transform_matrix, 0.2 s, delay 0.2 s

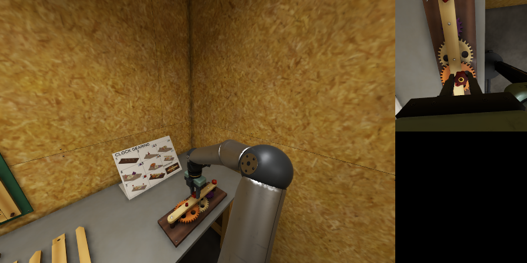R 377 -287 133, 0 0 -100, -100 2 0, 31. Base. Camera -3 83 671, 66 -67 -34, -72 -70 0
matrix: -0.023 -1.000 0.003 0.377 -1.000 0.023 -0.003 -0.287 0.003 -0.003 -1.000 0.133; gripper: 0.031
base: 0.000 0.000 0.000

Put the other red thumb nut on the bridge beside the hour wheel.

matrix: 0.616 -0.788 0.002 0.391 -0.788 -0.616 0.006 -0.179 -0.003 -0.005 -1.000 0.129; gripper: 0.022
